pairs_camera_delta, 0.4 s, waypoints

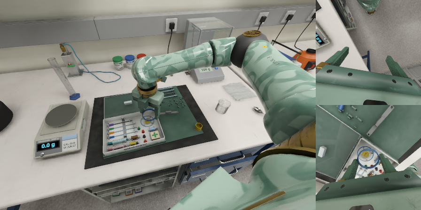R -36 34 558, 1 68 73, 89 33 -32, 63. L -462 233 152, 0 68 73, -38 68 -63, 110. Base. Camera 508, 0 -68 -73

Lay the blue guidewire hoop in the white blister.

R: position x=-13 y=+7 z=+12 rotation rx=-0.1 ry=+1.6 rz=+1.7 grip=-4 | L: position x=+0 y=+0 z=+0 rotation rx=+0.0 ry=+0.0 rz=+0.0 | base forward=+0 left=+0 turn_left=+0.0
